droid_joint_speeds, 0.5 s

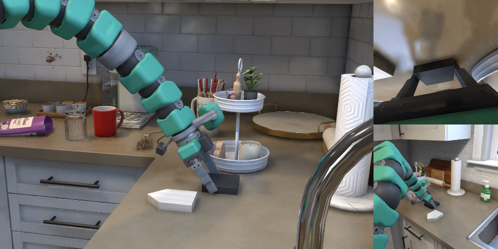R joints 32 19 -25 18 -6 8 66, 725 -164 16, 39 -38 -84, 70 71 0, 82. Torso joints 418. Camera 108 -942 424, 55 80 -26, 83 -56 1

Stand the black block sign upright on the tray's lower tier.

[-0.13, -0.03, 0.13, 0.00, 0.09, 0.05, -0.16, 0.34, 0.000]
